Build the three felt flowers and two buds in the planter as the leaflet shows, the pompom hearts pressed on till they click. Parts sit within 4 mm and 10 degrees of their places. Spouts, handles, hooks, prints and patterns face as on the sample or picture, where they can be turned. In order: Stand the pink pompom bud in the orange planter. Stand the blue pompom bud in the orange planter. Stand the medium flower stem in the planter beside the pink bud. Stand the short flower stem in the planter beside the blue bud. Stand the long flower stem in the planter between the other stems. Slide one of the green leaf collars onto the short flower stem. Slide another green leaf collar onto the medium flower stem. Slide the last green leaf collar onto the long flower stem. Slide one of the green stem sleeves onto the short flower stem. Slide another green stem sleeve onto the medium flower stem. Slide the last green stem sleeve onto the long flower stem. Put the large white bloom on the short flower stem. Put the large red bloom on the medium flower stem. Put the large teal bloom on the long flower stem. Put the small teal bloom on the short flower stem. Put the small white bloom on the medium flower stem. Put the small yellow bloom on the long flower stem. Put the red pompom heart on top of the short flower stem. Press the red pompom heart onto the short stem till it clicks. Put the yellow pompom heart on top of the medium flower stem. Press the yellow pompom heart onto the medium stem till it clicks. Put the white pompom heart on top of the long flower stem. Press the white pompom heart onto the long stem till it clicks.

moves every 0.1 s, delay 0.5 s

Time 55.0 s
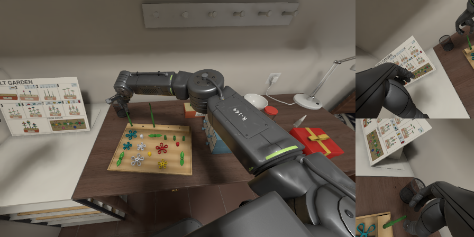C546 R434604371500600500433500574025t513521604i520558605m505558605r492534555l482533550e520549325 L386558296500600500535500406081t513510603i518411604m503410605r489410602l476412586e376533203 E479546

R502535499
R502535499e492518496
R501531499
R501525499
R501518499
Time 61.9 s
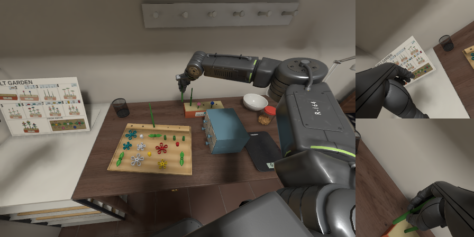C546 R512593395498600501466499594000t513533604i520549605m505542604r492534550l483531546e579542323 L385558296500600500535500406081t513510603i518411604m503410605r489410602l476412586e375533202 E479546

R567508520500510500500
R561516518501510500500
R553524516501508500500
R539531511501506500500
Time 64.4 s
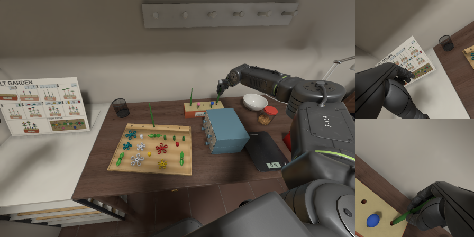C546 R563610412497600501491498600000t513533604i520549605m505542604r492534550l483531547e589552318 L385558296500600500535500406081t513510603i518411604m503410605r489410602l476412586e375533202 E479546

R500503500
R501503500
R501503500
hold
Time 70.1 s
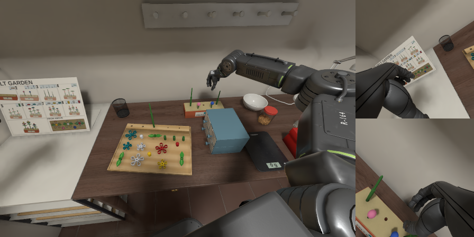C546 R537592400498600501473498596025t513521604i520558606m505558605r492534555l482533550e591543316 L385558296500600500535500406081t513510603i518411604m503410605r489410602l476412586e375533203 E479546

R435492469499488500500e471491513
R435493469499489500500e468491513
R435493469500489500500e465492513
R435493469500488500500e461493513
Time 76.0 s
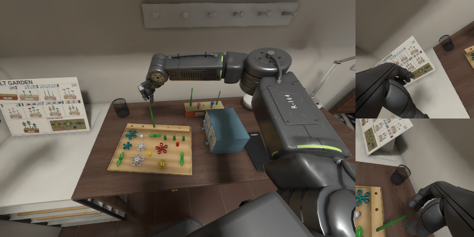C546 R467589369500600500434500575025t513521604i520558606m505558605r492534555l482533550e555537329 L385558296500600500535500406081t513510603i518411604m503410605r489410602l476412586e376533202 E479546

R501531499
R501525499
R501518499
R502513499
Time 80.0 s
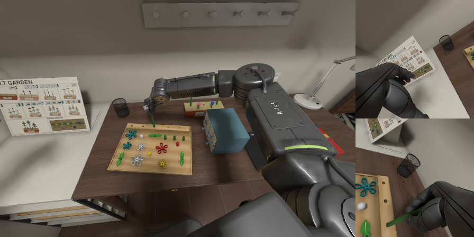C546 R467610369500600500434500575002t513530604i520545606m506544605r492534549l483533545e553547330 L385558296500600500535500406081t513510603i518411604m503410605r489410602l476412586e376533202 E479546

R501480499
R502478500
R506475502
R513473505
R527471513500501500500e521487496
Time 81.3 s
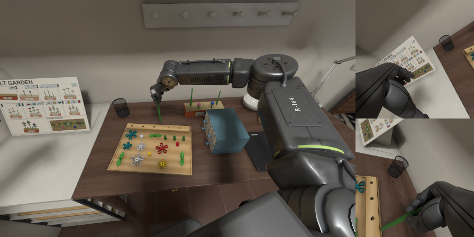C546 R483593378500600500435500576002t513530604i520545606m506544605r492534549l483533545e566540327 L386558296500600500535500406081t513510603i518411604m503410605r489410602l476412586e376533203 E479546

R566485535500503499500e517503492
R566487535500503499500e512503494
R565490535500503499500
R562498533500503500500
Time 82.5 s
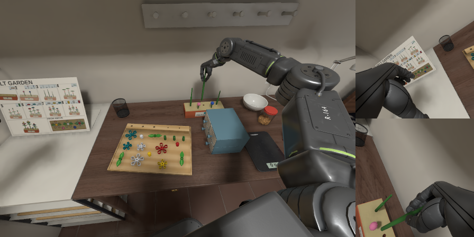C546 R539587409499600499441501581002t513530604i520545606m506544605r492534549l483533545e581545322 L385558296500600500535500406081t513510603i518411604m503410605r489410602l476412586e375533202 E479546

hold
hold
hold
R500499499
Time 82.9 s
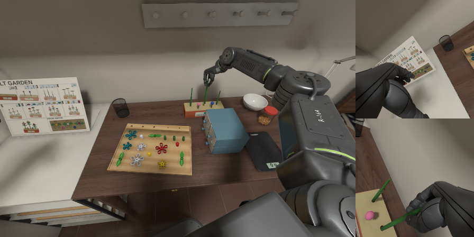C546 R542595411500600499442501581002t513530604i520545606m506544605r492534549l483533546e581548322 L385558296500600500535500406081t513510603i518411604m503410605r489410602l476412586e375533202 E479546

hold
R500501498503500501500
R500502497506500502500
R500504496506500502500
R500505497
R500505499
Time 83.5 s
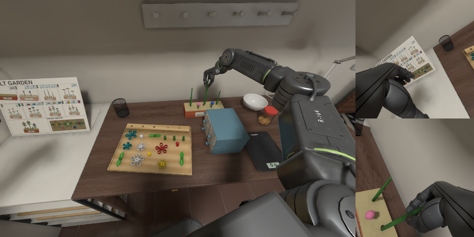C546 R542595411500600500442500581002t513530604i520545606m506544605r492534549l483533546e581549322 L385558296500600500535500406081t513510603i518411604m503410605r489410602l476412586e375533202 E479546

R500504500
R500504500
R500503500
R501503499
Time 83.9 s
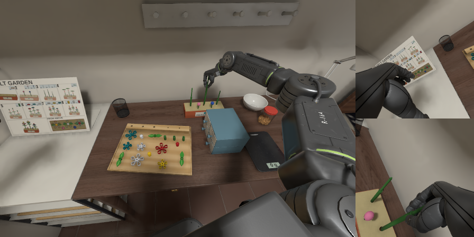C546 R542596410499600505442495581002t513530604i520545606m506544605r492534549l483533546e584549321 L385558296500600500535500406081t513510603i518411604m503410605r489410602l476412586e375533202 E479546

R501502499
hold
hold
hold
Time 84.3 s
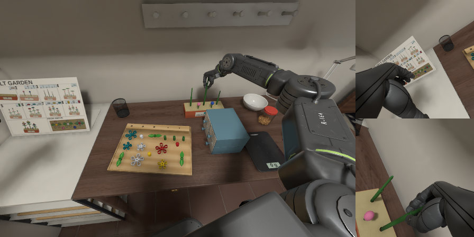C546 R542598410498600505442495581002t513530604i520545606m506544605r492534549l483533546e584550321 L385558296500600500535500406081t513510603i518411604m503410605r489410602l476412586e375533202 E479546

hold
hold
R499499498
hold
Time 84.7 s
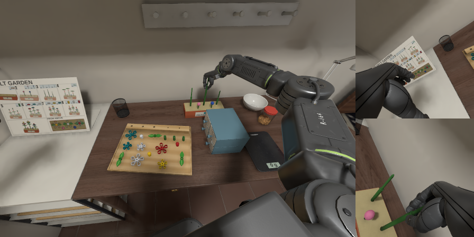C546 R542599411498600505442495581002t513530604i520545606m506544605r492534549l483533546e584551321 L385558296500600500535500406081t513510603i518411604m503410605r489410602l476412586e375533202 E479546

R499499498
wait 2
R500506499
R500512499e498502501
R500517499
R500517499
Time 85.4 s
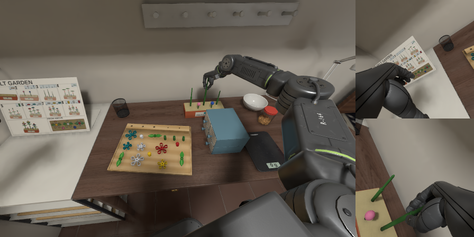C546 R541599410498600505442495581002t513530604i520545606m506544605r492534549l483533546e584551321 L385558296500600500535500406081t513510603i518411604m503410605r489410602l476412586e375533202 E479546

R500514498
R500511498
hold
R501503499
hold
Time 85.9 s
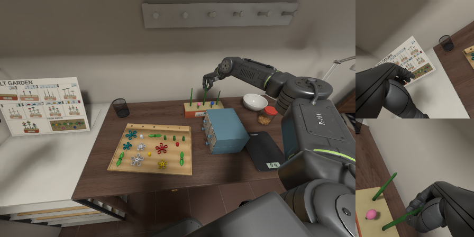C546 R541602410498600505442495581002t513530604i520545606m506544605r492534549l483533546e583552321 L385558296500600500535500406081t513510603i518411604m503410605r489410602l476412586e375533202 E479546

hold
R500499499
hold
Rt500504499i499497499m500498499
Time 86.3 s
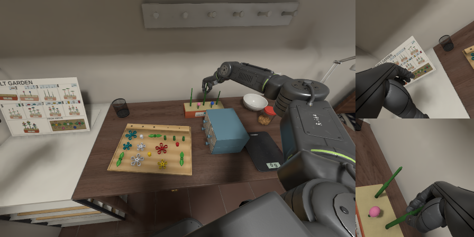C546 R541606410498600505442495581002t513530604i520545606m506544605r492534549l483533546e583553321 L385558296500600500535500406081t513510603i518411604m503410605r489410602l476412586e375533202 E479546

Rt499500500i500499500m500499500
Rt500499500i500501500m500501500
Rt500498500i500502500m500502500
Rt500498500i500503500m500503500
Rt500498500i500503500m500503500
Rt500492500i500511499m500511500r500500502l500500501
Rm500511500
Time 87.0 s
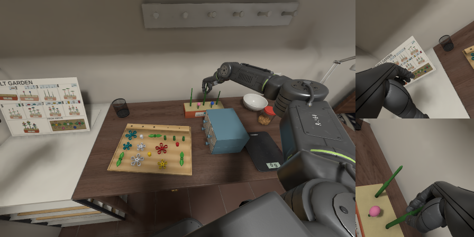C546 R541606410498600505442495581003t513529604i520545606m506545605r492534549l483533546e583553321 L385558296500600500535500406081t513510603i518411604m503410605r489410602l476412586e375533202 E479546

Rt500495500l500500501
Rr500500502l500500501
Rl500500501
Rr500500502l500500501
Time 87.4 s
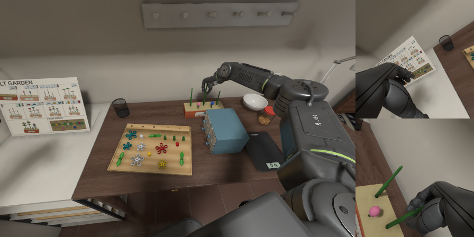C546 R541606410498600505442495581012t513525604i520550606m506550605r492534550l483533546e583553321 L385558296500600500535500406081t513510603i518411604m503410605r489410602l476412586e375533202 E479546

Rr500500502l500500501
Rl500500501
Rr500500502l500500502
hold
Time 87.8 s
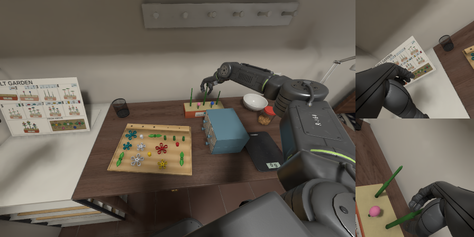C546 R541606410498600505442495581025t513520604i520558605m506558605r492534552l482532547e583553321 L385558296500600500535500406081t513510603i518411604m503410605r489410602l476412586e375533202 E479546

hold
R500490499t500499500i500501500m499501500
R500480499
R500471499m500501500
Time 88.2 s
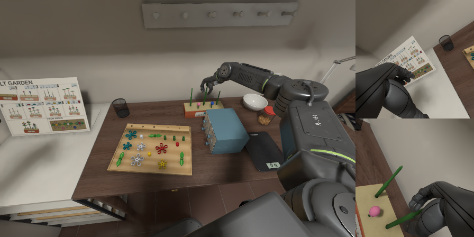C546 R541606410498600505442495581025t513520604i520558605m506558605r492534554l482532548e583553321 L385558296500600500535500406081t513510603i518411604m503410605r489410602l476412586e375533202 E479546

R500467498
R500466498
R500465499
R500465499
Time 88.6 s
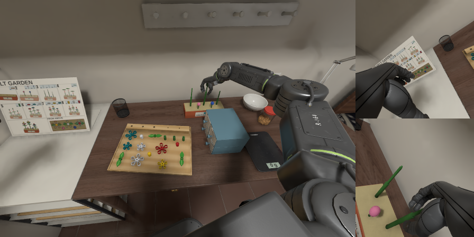C546 R541604410498600505442495581027t513520604i520559605m505559605r492534555l482532550e583552321 L385558296500600500535500406081t513510603i518411604m503410605r489410602l476412586e375533202 E479546

R498467496500499500500
R485475487500497500500e502485497
R471486475500495500500e506490496
R458498465499490500500e506495496
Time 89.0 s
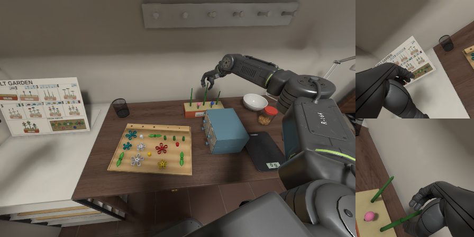C546 R541594410498600505442495581027t513519604i520559605m506559605r492534555l482532550e584549321 L385558296500600500535500406081t513510603i518411604m503410605r489410602l476412586e375533202 E479546

R451509459499486500500e504500498
R447516456499485500500e501503500
R446520455499486500500e498502501
R445521455499487500500
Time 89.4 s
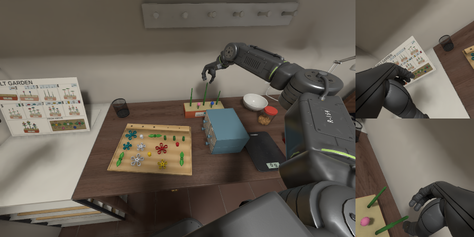C546 R539586409498600506441495580027t513519604i520559605m506559605r492534555l482532550e585544320 L385558296500600500535500406081t513510603i518411604m503410605r489410602l476412586e375534202 E479546

R445522455499487500500
R444522454499487500500
R445523454499487500500
R445523454499487500500e479504511
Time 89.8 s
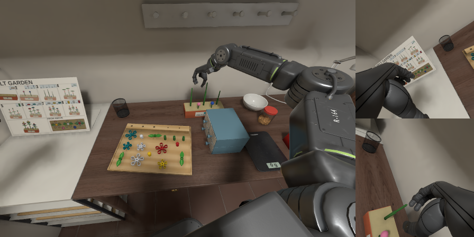C546 R524588396498600505430495572027t513519604i520559605m506559605r492534555l482532550e586544319 L385558296500600500535500406081t513510603i518411604m503410605r489410602l476412586e375533203 E479546

R446523455499487500500e475503512
R446523455499487500500
R446523455499488500500
R446524455499488500500
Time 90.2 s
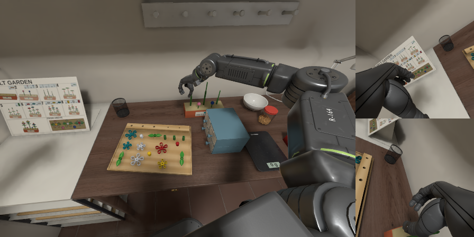C546 R506594382498600504421496561027t513519604i520559605m506559605r492534555l482532550e583545321 L385558296500600500535500406081t513510603i518411604m503410605r489410602l476412586e375533203 E479546

R446523456499488500500e461507512
R446524455499487500500
R446523456499487500500
R446523455500487500500
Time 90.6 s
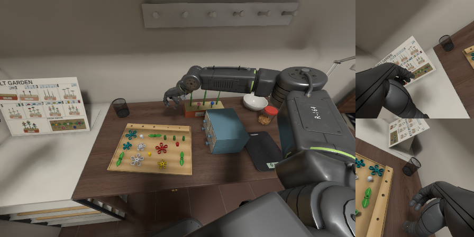C546 R488603368499600503413497549027t513519604i520559605m506559605r492534555l482532550e575547325 L385558296500600500535500407081t513510603i518411604m503410605r489410602l476412586e375533203 E479546

R446524456500488500500
R447524456500488500500e449516502
R447525456499487500500e446516499
R449524457499485500500e447517496
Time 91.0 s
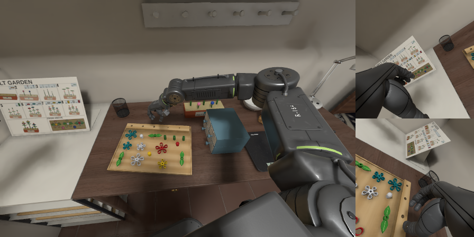C546 R470610354499600501407498537027t513519604i520559605m506559605r492534555l482532550e562549329 L385558296500600500535500406081t513510603i518411604m503410605r489410602l476412586e376533203 E479546

R451525459500484500500e447519492
R457524464500488500500e453519490
R465522470500493500500e460516490
R476520478
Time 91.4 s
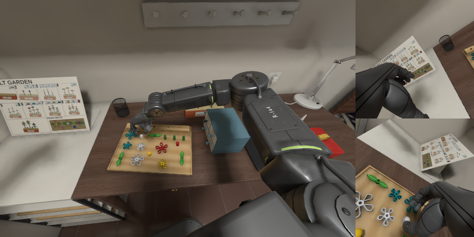C546 R450619338500600501402500522027t513519604i520559605m506559605r492534555l482532550e545554330 L385557296500600500536500407081t513510603i518411604m503410605r489410602l476412586e376532203 E479546

R486517486500498501500
R493510493
hold
hold
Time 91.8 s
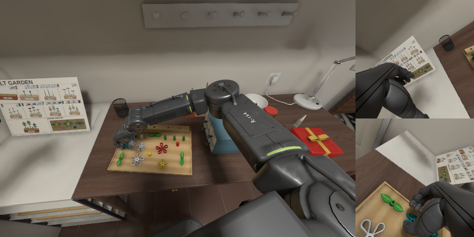C546 R437627327500600500400500508027t513519604i520559605m506559605r492534555l482532550e530560328 L385558296500600500535500407081t513510603i518411604m503410605r489410602l476412586e376533203 E479546

hold
hold
hold
R502500500
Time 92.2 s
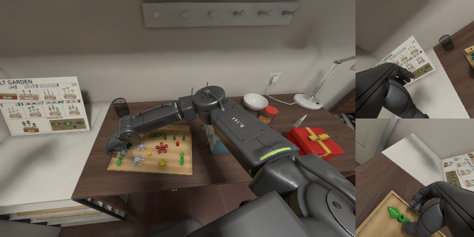C546 R432631323500600500400500506027t513519604i520559605m506559605r492534555l482532550e526563326 L386558296500600500535500406081t513510603i518411604m503410605r489410602l476412586e376533203 E479546

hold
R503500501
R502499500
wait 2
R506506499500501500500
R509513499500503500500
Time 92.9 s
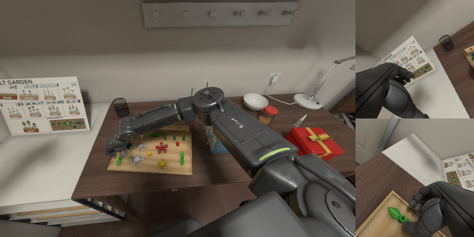C546 R432632323500600500400500506027t513519604i520559605m506559605r492534555l482532550e526563326 L386558296500600500535500406081t513510603i518411604m503410605r489410602l476412586e376533203 E479546

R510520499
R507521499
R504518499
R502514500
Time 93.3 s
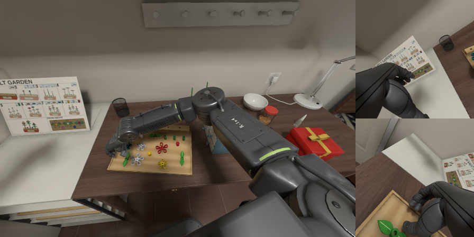C546 R432632323500600500400500506027t513519604i520559605m506559605r492534555l482532550e526563326 L386558296500600500535500406081t513510603i518411604m503410605r489410602l476412586e376533203 E479546

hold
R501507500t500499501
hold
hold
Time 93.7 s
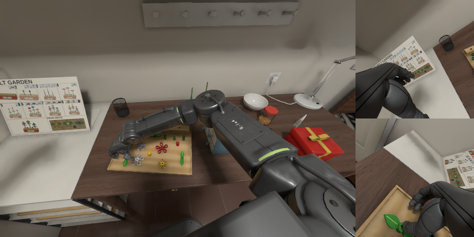C546 R434638323500600500400500508027t513519604i520559605m506559605r492534555l482532550e527567326 L386558296500600500535500406081t513510603i518411604m503410605r489410602l476412586e376533203 E479546

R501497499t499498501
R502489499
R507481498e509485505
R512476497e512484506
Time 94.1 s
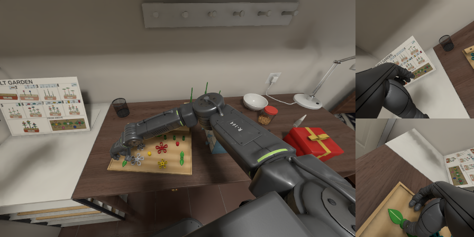C546 R437640321500600500400500508026t513520604i520559605m506559605r492534555l482532550e529568324 L388558293500600500536500407081t513510603i518411604m503410605r489410602l476412586e379533201 E479546

R515479497e514485506
R513486497t500501500
R509492499
hold
hold
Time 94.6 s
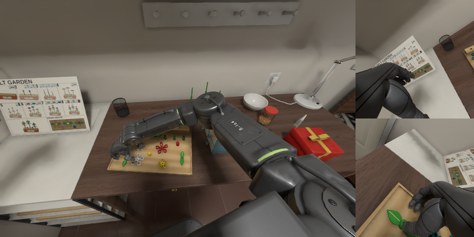C546 R436635323500600500400500508028t512519605i520559605m506559605r492534555l482532550e529564327 L385558296500600500535500407081t513510603i518411604m503410605r489410602l476412586e376533203 E479546

hold
R501501499500506500500t500498500i500502500m500501500
R501502499500513500500
R501505499500518500500m500501500
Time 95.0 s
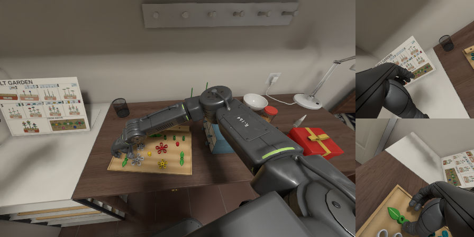C546 R441632320500600500400500508028t512519605i520559605m506559605r492534555l482532550e534563326 L388558293500600500536500407081t513510603i518411604m503410605r489410602l476412586e379533200 E479546

R501509499500519500500
R501515499501514500500
R501521499
R501520500
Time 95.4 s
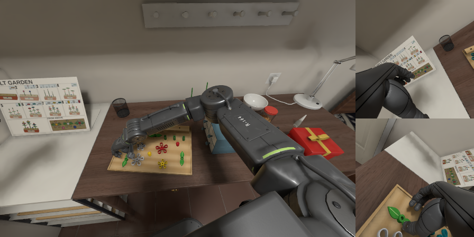C546 R439632322500600500401500513030t512518605i520560605m506560605r492534555l482532550e532563328 L386558296500600500535500406081t513510603i518411604m503410605r489410602l476412586e376533203 E479546

R501516500500501500500
R501510499
hold
hold
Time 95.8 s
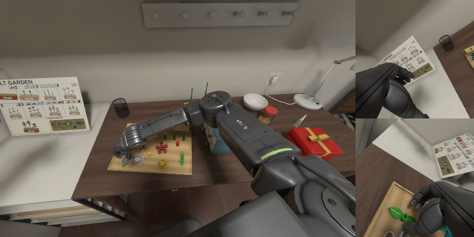C546 R439638322500600500405500530031t512518605i520561605m506561605r492534555l482532550e532568327 L385558296500600500535500406081t513510603i518411604m503410605r489410602l476412586e376533203 E479546

hold
Rt501507500i500496500m500495500
hold
R501499500i500496500m500495500
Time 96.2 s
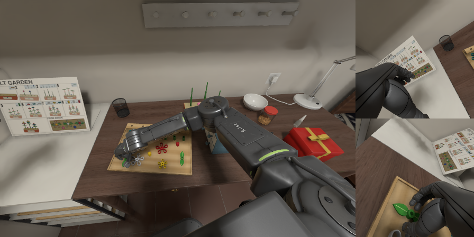C546 R439641322501600500405500531031t512518605i520561605m506561605r492534555l482532550e531571326 L386558296500600500535500406081t513510603i518411604m503410605r489410602l476412586e376533203 E479546

Rt500506499i500496500m500495500
Rt500506499i500496500m500495500
Rt500505500i500496500m500495500
R501499499t500504500i500496500m500495500
Rt500499500i500496500m500495500
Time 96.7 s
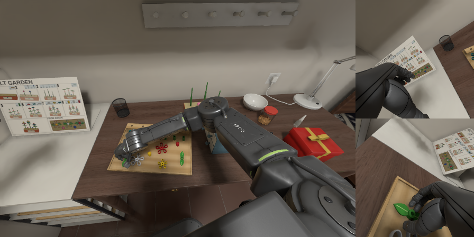C546 R441641320501600500405501530022t513522605i520557605m506556605r492534555l482532550e534571324 L388558293500600500536500407081t513510603i518411604m503410605r489410602l476412586e379533200 E479546

Rt500502499i499500500m500498499
Rt500504499i499500500r500500499l500501499
Rt500506499i499500500m499499499r500500498
Ri500498500l500501498
